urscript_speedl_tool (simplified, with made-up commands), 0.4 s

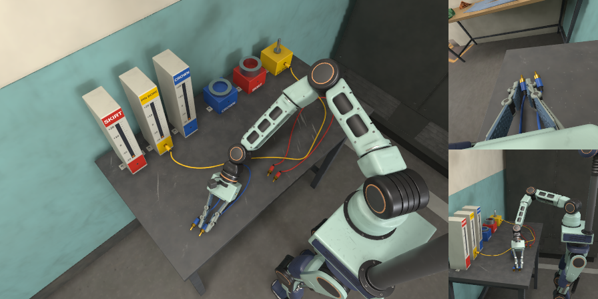R -69 1031 330, -42 64 -65, -84 0 54, 15. Base. Camera 1054, 0 85 53, 100 1 0

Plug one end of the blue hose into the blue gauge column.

speedl(in_tool([0.000, -0.001, -0.001, 0.01, -0.02, 0.00]), a=5)
rq_move(240)
set_base([0.000, 0.000, 0.000])
